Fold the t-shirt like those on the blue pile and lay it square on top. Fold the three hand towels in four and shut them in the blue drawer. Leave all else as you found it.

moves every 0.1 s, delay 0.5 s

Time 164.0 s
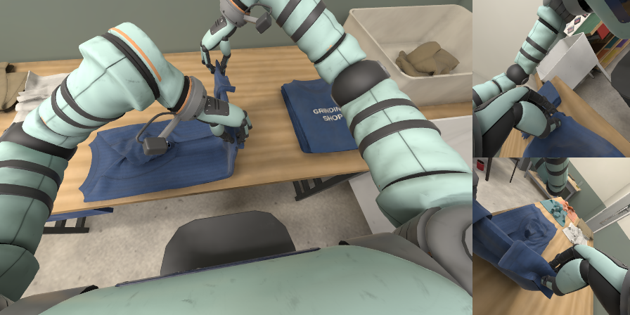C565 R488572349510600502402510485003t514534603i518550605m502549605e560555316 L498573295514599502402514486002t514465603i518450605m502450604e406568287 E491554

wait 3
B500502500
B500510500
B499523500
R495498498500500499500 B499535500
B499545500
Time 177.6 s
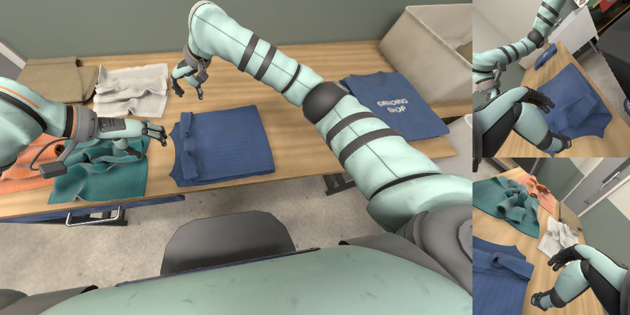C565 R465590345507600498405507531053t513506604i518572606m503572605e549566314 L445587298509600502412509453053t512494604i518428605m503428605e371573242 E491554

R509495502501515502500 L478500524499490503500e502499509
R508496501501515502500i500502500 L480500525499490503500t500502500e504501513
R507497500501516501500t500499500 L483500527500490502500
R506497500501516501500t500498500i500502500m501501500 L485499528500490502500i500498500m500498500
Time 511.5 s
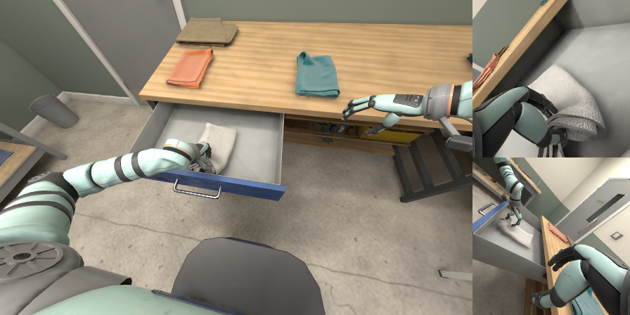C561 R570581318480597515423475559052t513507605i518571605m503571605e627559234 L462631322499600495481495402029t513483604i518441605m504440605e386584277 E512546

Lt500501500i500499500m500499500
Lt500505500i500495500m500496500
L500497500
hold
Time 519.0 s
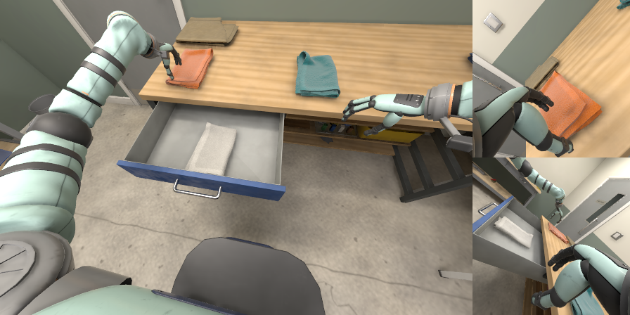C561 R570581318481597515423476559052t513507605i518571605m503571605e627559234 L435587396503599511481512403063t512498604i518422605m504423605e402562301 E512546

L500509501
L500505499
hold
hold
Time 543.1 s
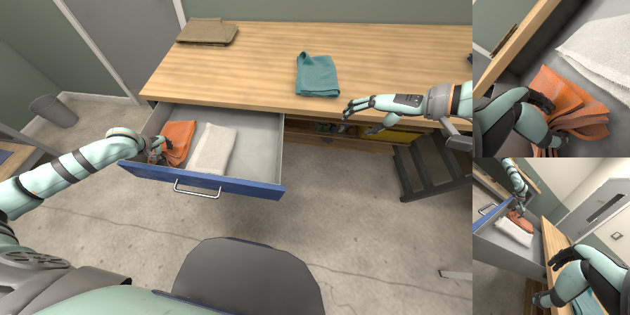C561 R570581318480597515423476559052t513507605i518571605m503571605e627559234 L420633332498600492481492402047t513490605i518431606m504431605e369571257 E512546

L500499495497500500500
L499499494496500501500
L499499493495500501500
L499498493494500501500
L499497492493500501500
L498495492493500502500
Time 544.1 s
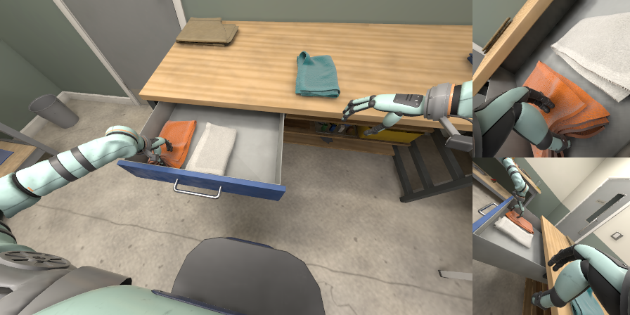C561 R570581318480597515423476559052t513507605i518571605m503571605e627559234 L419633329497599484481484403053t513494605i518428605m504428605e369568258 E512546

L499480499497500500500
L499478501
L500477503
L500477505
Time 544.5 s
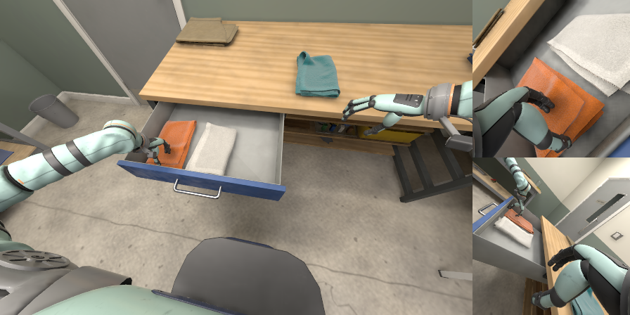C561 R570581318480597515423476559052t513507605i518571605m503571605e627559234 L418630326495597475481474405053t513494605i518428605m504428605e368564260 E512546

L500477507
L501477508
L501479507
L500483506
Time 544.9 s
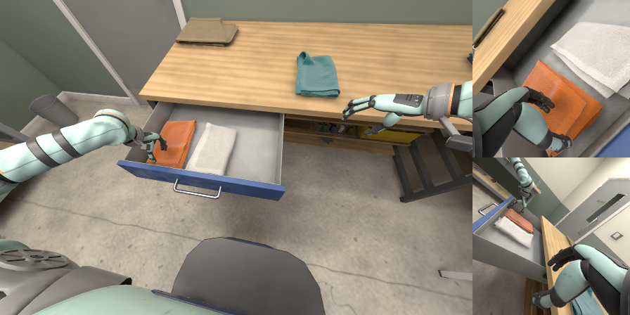C561 R570581318480597515423476559052t513507605i518571605m503571605e627559234 L418622325495596471481470406053t513494605i518428605m504428605e367557262 E512546

L500487504
L500492502
hold
hold
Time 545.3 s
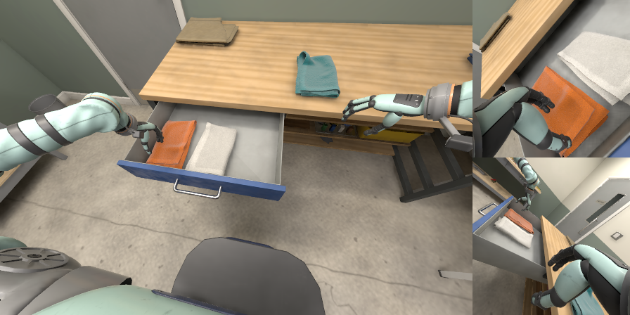C561 R570581318480597515423476559052t513507605i518571605m503571605e627559234 L418612329495596471481470406053t513494605i518428605m504428605e368551264 E512546

hold
R500498503500502500500
R499499507500504500500i500501500m500501500
R498499510500505500500
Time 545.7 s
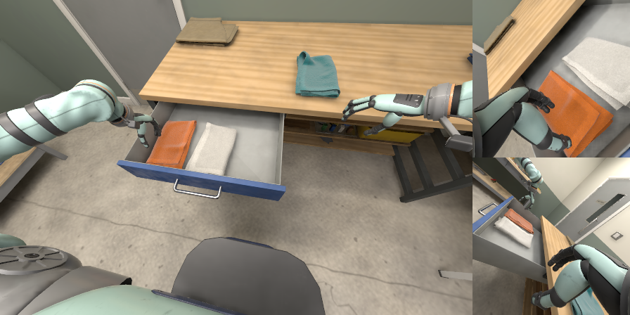C561 R570581318480597515423476559052t513507605i518571605m503571605e627559234 L419607331495595471481470406053t513494605i518428605m504428605e368549265 E512546

R498498512499507499500t500499500
R499499515499508499500
R498499519499509500500t500499500i500501500m500501500
R498499521499511500500t500499500
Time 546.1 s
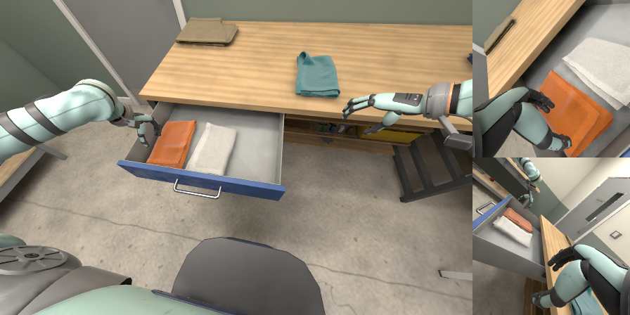C561 R570581319481597515425476561052t513507605i518571605m503571605e627559235 L419607331495595471481470406053t513494605i518428605m504428605e368549266 E512546

R498499521499511499500t500498500i500502500m500502500
R497499521499511499500
R497500522500511499500
R498500522500511499500
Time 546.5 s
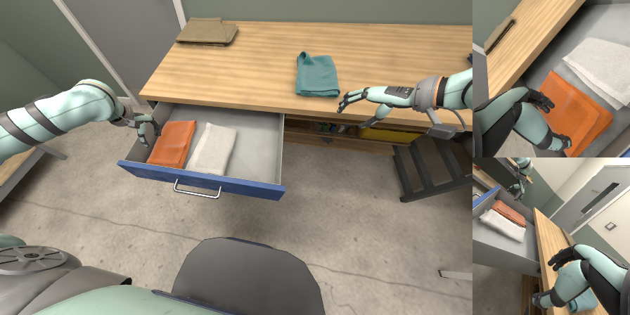C561 R569581326483597515432477569053t513506605i518572605m503572605e625559239 L419607331495595471481470406053t513494605i518428605m504428605e368549265 E512546

R498499522499512499500t500499500i500501500m500501500
R498499523499512499500
R498500524499511500500t500498500i500501500m500502500
R498500524499511500500i500501500
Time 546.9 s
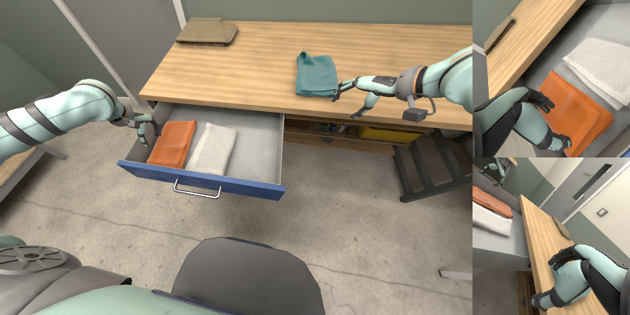C561 R568582336487598516444480580056t513505605i518574605m503574605e622559247 L419607331495595471481470406053t513494605i518428605m504428605e368549265 E512546

R498500524499511499500i500502500
R499501525499511499500t500499500
R499501525499511499500t500499500m500501500
R498501525499511499500
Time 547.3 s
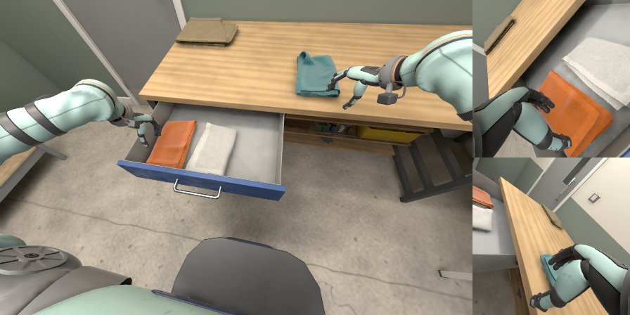C561 R567582347490598516459482589058t513504605i518575605m503575605e617559255 L419607331495595471481470406053t513494605i518428605m504428605e368549265 E512546

R499502526500511499500t500498500i500501500m500502500
R499504525500511499500
R499505523499511499500i500501500
R500507521499512499500i500501500
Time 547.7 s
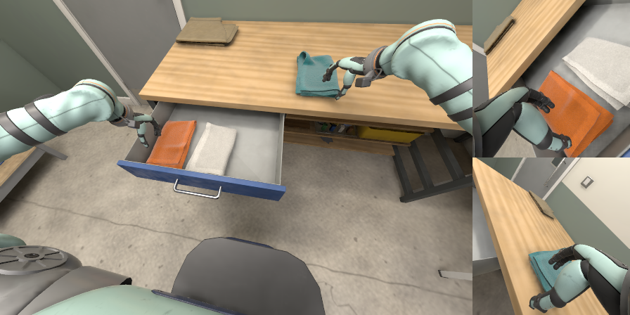C561 R567583358494599514474485595061t513503605i518576605m503576605e611558264 L419607331495595471481470406053t513494605i518428605m504428605e368549265 E512546

R500510518499512499500t500499500i500501500m500501500
R500513514499510499500i500501500
R501514511499510500500t500499500i500501500
R502514507500509500500t500499500
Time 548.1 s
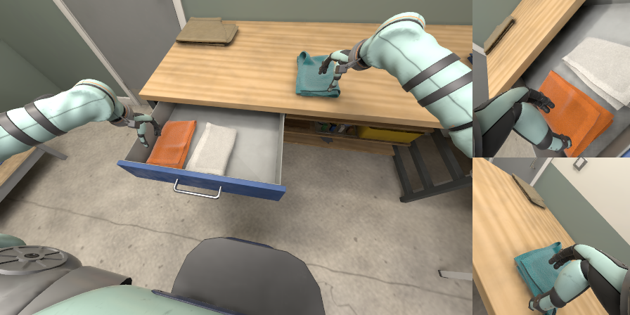C561 R566585370497599513490487599063t513501605i518577605m503578605e601558273 L419607331495595471481470406053t513494605i518428605m504428605e368549265 E512546

R502514504500507499500
R501512501500506499500
R501508500500505500500
R501504499
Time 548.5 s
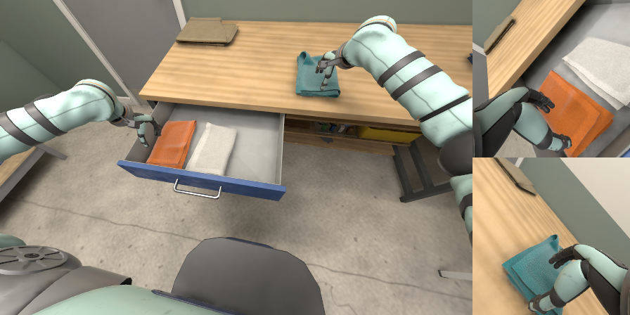C561 R566591378500599511507489599065t513500605i518578606m503578605e592558280 L419607331495595471481470406053t513494605i518428605m504428605e368549265 E512546

hold
hold
hold
hold
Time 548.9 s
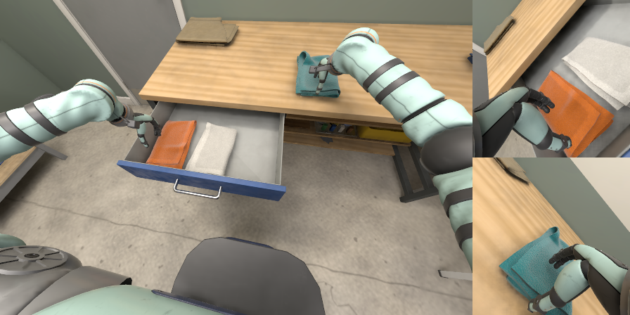C561 R566597380502599510518489598066t512500605i518579606m503578605e587560282 L419607331495595471481470406053t513494605i518428605m504428605e368549265 E512546

hold
R502498498
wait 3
R500505498499501500500
R499511498
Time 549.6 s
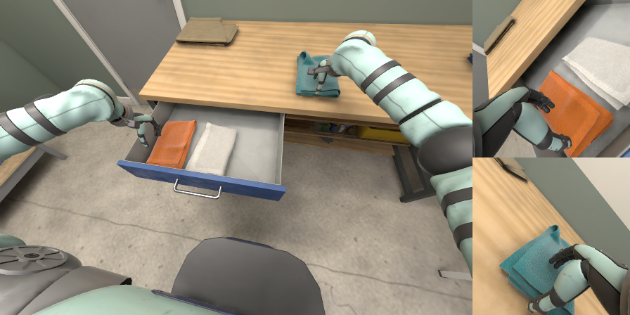C561 R566598380502599510519489598066t512500605i518579606m503578605e586560282 L419607331495595471481470406053t513494605i518428605m504428605e368549265 E512546

R500508498
hold
hold
hold
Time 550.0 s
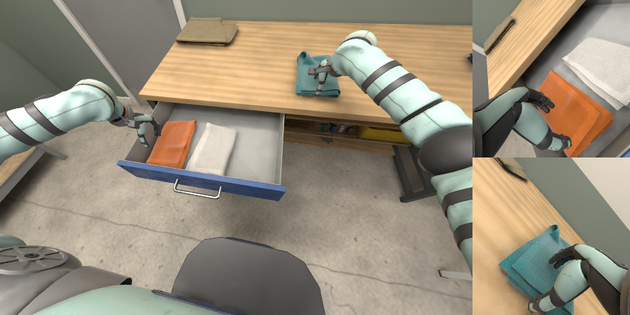C561 R567598380502599510519490598066t512500605i518579606m503578605e587560282 L419607331495595471481470406053t513494605i518428605m504428605e368549265 E512546

hold
R501500498
R500501498
R500502498
R501502498m501501500
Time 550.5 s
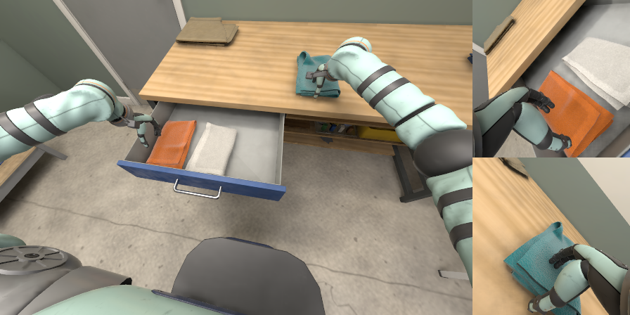C561 R567601380502600509520490598066t512500605i518579606m503579605e586562282 L419607331495595471481470406053t513494605i518428605m504428605e368549265 E512546

R501501499
hold
hold
R500500498m500501501
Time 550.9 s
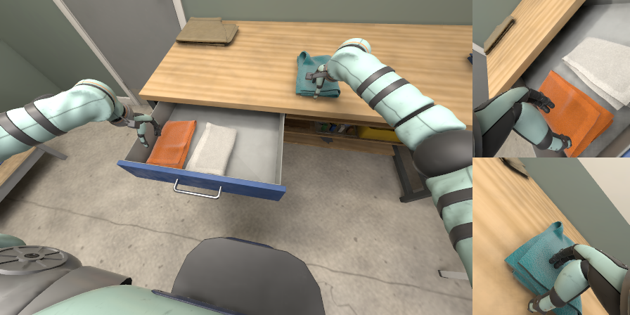C561 R566602380502600510520490598067t512500605i518579606m503579605e586562282 L419607331495595471481470406053t513494605i518428605m504428605e368549265 E512546

R501501498i499501500
hold
hold
R499500493
R498500486
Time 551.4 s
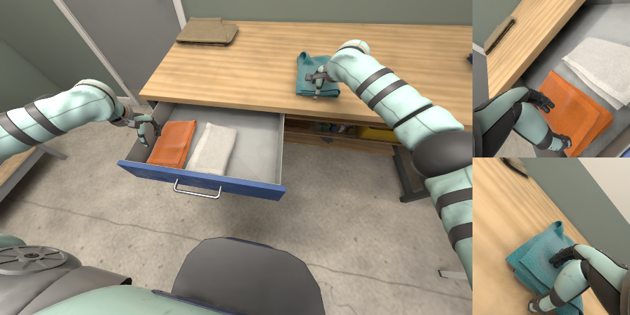C561 R567602380502599510520490598067t512499605i518579605m504579605e586562282 L419607331495595471481470406053t513494605i518428605m504428605e369549265 E512546

R498500483i500498500
R498500483m500497500
R498500484
R498500484i501497500m500496500
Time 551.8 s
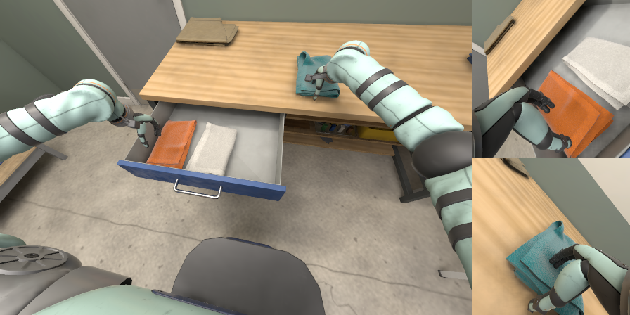C561 R567603380502599510520490598068t512499605i517580605m503580606e586563282 L419607331495595471481470406053t513494605i518428605m504428605e369549265 E512546

R498500484499499501500
R497500484m500496500
R497500483m500496499
R498500483i500498500e508500494
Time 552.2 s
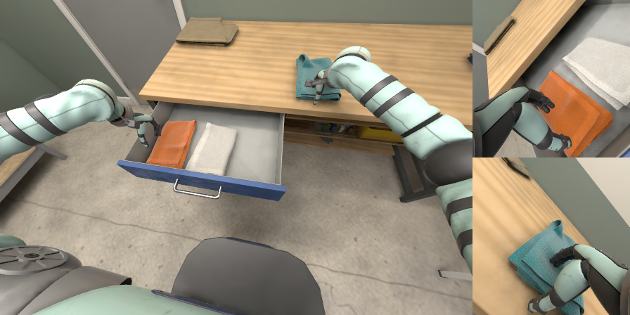C561 R565603373503599510520489597069t512499605i517581605m504582606e591565279 L419607331495595471481470406053t513494605i518428605m504428605e368549265 E512546

R498500484m500496500e508499494
R498501484500500500500
R498503487504500499500
R499504490509500499500i500498501
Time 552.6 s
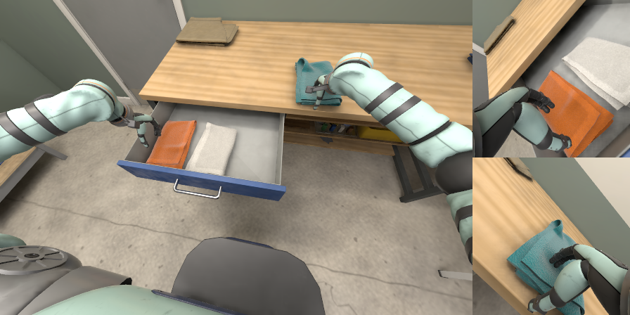C561 R564603367502599510519490598068t512499605i518579605m504580605e596566275 L419607331495595471481470406053t513494605i518428605m504428605e368549265 E512546

R500505491512500498500m499497500
R499505492512500498500i500498501
R499505493512500498500
R500506494512500498500m500496501
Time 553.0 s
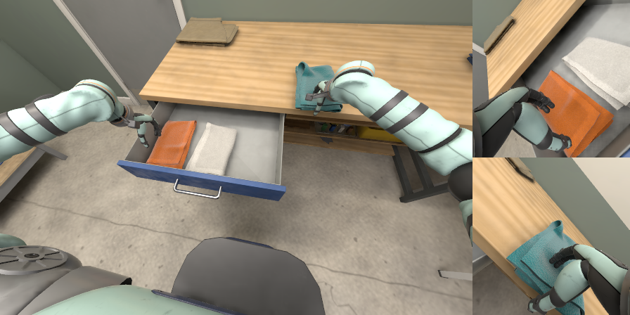C561 R563603361503599512519488597067t512499605i518579605m504579605e600567272 L419607331495595471481470406053t513494605i518428605m504428605e369549265 E512546

R500506494513500497500
R500505494512500498500
R500503496507500499500
hold
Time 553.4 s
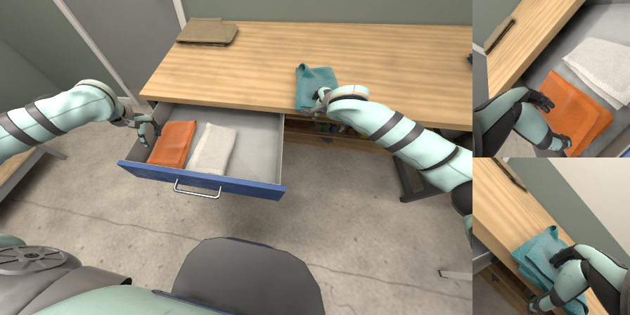C561 R562605359505595530518470594067t512499605i518579605m503579605e604572266 L419607331495595471481470406053t513494605i518428605m504428605e368549265 E512546

R500501499i501498500m500496500
hold
Rt500502500i500497500
R500500498t500505501i500496501m500498500
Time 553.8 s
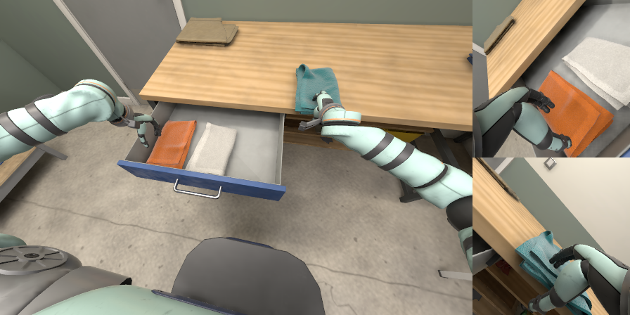C561 R562607357509588546517453587067t512499605i518579605m503579606e605579261 L419607331495595471481470406053t513494605i518428605m504428605e369549265 E512546

R500499497t501517501i500489501m500494500
R500499497t500504500i500494500m500496500
R500499497i500496500
R500499496t500497499i500503500m500495500
R500499496t500501499
R500499497e501497502
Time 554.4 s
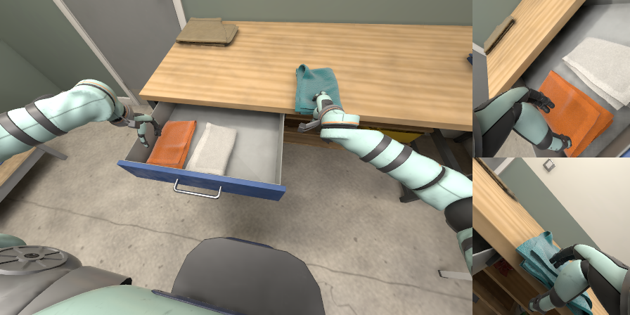C561 R562607357509588547517452586066t513501605i518579605m503579606e605580260 L419607331495595471481470406053t513494605i518428605m504428605e369549265 E512546

R500498497t500504500i500501500m500493500
R500498497t500505500i500501500m500488500
R500498497
R500498497t500504500m500501499
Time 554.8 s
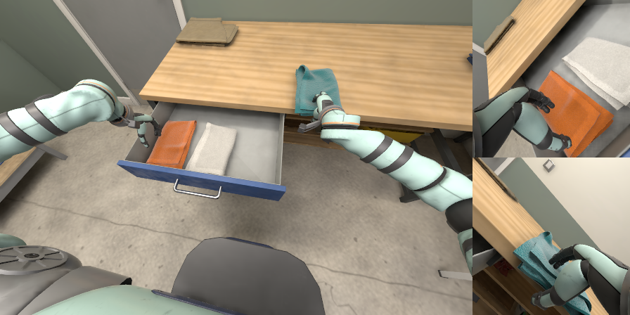C561 R562606356509588547517452586059t513506605i518577605m503578606e605580260 L419607331495595471481470406053t513494605i518428605m504428605e369549265 E512546

R500498496t500503500i500501500m500503499
Rt500503500
R500498497t500505500i500501500
R500497497t500502500i500498500m500498500
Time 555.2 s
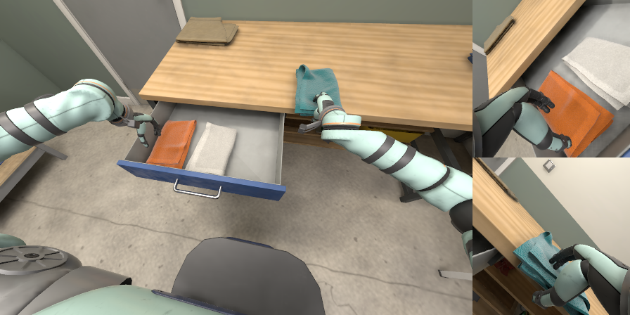C561 R562606355509588547517452586055t513510604i518579606m503575606e606579260 L419607331495595471481470406053t513494605i518428605m504428605e368549265 E512546

R500497497t501517497i500487501m500492500
R500498497t502530489i499476499m500486498
R500498497t504537484i499471497m500483497
R500498496t503529485i500475494m500484496
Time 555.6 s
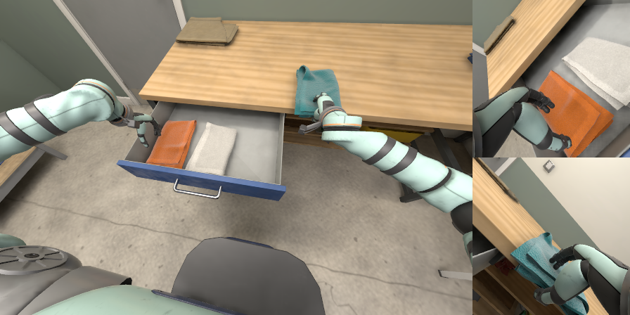C561 R561606354509588547517452586052t513514604i518581606m503576605e606579259 L419607331495595471481470406053t513494605i518428605m504428605e368549265 E512546

Rt503519490i500478493m501485497
R501500497t502516492i500478493m501486498
R501499497t502516491m500486497
R500500497t502517490i500478492
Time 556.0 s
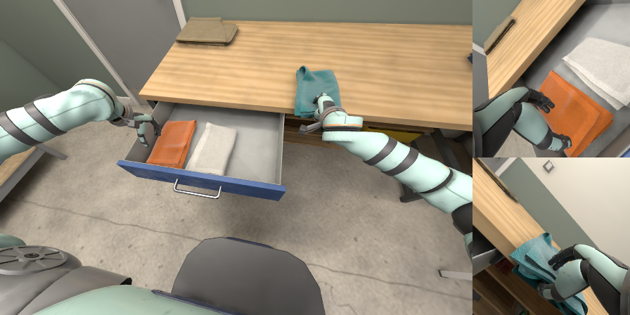C561 R561605353509588547517452586030t514528602i517571606m503571605e607579259 L419607331495595471481470406053t513494605i518428605m504428605e368549265 E512546

R500500497t502518490i500477492m500485496
hold
hold
R501500499t502518489i499476492m500485495
